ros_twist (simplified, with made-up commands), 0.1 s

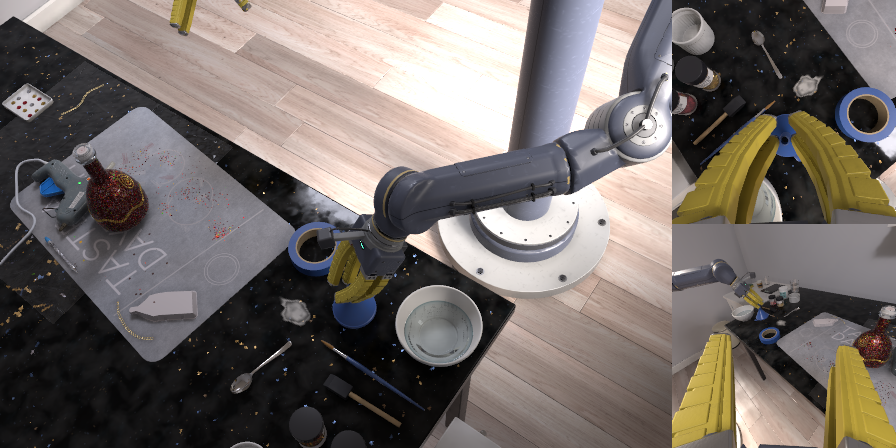R 560 -490 1051, 64 72 -26, 68 -69 -25, 110. L 821 20 874, 45 -30 -84, -55 -83 0, 13. Camera 1168 433 1888, -37 -42 -83, -62 78 -12

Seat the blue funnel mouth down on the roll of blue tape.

right_twist: {linear: {x: 0.000, y: 0.000, z: 0.000}, angular: {x: 0.00, y: 0.00, z: 0.00}}
right_gripper: {position: 0.110}
left_twist: {linear: {x: -0.086, y: -0.184, z: 0.000}, angular: {x: 0.01, y: -0.01, z: -0.18}}
left_gripper: {position: 0.009}
